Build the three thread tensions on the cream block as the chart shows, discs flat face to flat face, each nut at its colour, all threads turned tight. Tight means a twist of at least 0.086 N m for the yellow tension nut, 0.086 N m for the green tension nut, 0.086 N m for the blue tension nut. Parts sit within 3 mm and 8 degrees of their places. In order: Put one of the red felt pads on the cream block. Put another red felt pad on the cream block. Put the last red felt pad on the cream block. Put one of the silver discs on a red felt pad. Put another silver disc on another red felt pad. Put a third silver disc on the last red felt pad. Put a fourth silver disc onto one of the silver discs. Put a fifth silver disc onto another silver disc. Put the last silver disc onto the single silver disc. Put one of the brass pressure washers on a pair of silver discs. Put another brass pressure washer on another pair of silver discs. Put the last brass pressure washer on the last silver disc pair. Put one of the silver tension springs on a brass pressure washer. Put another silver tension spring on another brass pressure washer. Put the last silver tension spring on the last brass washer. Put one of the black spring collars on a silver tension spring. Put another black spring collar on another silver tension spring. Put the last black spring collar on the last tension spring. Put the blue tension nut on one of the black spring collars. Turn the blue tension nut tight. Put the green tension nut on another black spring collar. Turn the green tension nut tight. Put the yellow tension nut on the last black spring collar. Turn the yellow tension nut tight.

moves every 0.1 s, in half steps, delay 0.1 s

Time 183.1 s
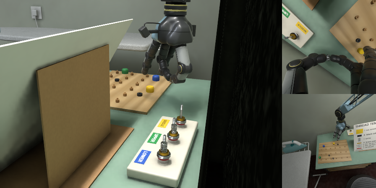C519 R522557429500600500461499592008t500481658i530610668m500512660r470610668e438416396

R512492385498504499500
R502492398498504499500
R496498415
R492506431
R494514454
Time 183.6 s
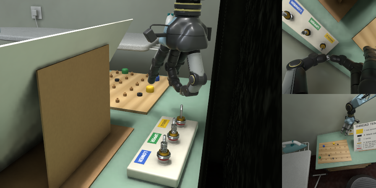C519 R524556402500600500464500593008t500481658i530610668m500512660r470610668e433417382

R497516477
R500512491
hold
hold
hold
R498502499
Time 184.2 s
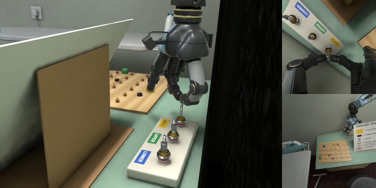C519 R523559397500600500464500593008t500481658i530610668m500512660r470610668e433419379

R498504499
R498506499
R500506500
R500506500
R500504500
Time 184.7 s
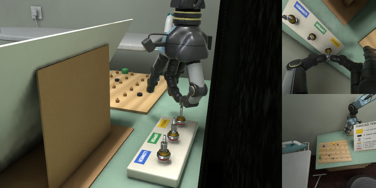C519 R523560397500600500464500593008t500481658i530610668m500512660r470610668e433419379

R500502500
R500502500
R500504500
R500506500
R500506500
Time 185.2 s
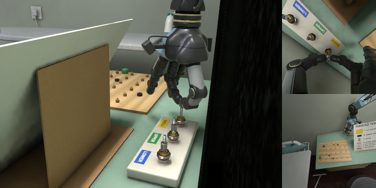C519 R523561397500600500464500593008t500481658i530610668m500512660r470610668e434420379

R500508500
R500510500
R500512500
R500512500
R500512500
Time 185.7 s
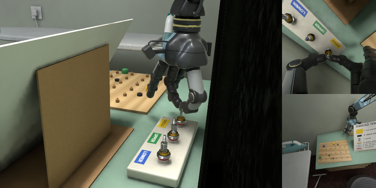C519 R523564397500600500464500593008t500481658i530610668m500512660r470610668e435421379

R500512500
R500512500
R500510500
R500510500
R500510500
